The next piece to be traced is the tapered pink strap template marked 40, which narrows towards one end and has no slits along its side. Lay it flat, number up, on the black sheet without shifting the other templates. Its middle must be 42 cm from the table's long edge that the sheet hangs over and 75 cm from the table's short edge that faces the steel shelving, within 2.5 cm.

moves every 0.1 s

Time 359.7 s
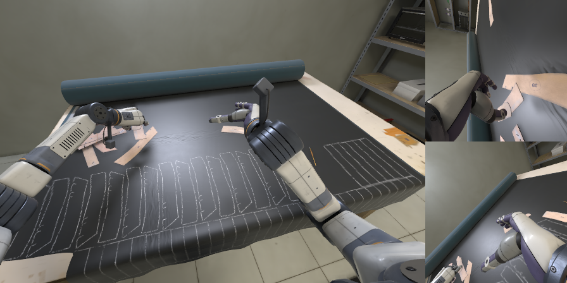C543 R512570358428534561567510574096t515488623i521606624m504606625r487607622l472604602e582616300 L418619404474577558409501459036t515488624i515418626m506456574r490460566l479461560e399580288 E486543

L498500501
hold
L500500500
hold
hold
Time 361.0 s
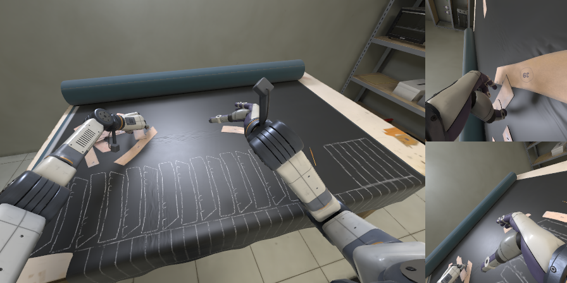C543 R512570358428534561567510574096t515488623i521606624m504606625r487607622l472604602e582616300 L415630411474576559409502458036t515488624i515418626m506456574r490460566l479461560e411581294 E486543

hold
hold
hold
L499502500499500502500
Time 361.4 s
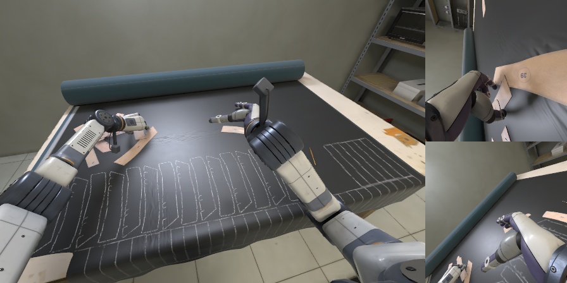C543 R512570358428534561567510574096t515488623i521606624m504606625r487607622l472604602e582616301 L415630411474576559409502458036t514488624i515418626m506456574r490460566l479461560e411581295 E486543

L498502500498500503500t502500500
Lt501494500i500505500
Li501507500
Li501504500
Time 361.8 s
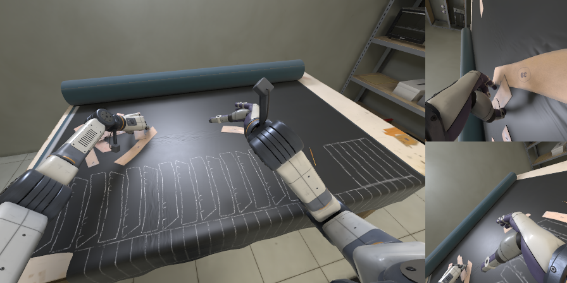C543 R512570358428534561567510574096t515488623i521606624m504606625r487607622l472604602e582616301 L415630411472576558409499458031t515484624i514419626m506456574r490460566l479461560e412581295 E486543

Lt500496500i501506500
Lt500497500
Lt500497500
Lt501500500i501503500
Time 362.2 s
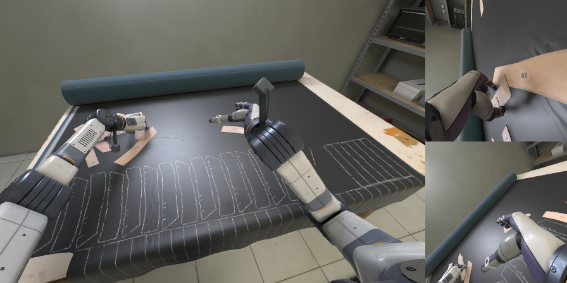C543 R512570358428534561567510574096t515488623i521606624m504606625r487607622l472604602e582616301 L415630411472576558409499458027t515481624i514422626m506456574r490460566l479461560e412581295 E486543

Lt501496499i502507499m500500499r500500499l500500499
Lt501491498i502512498m500500497r500500497l500500497
Lt501489498i502513498l501500497
L498501500499499501500t501496500i501507500m500500497r500500497
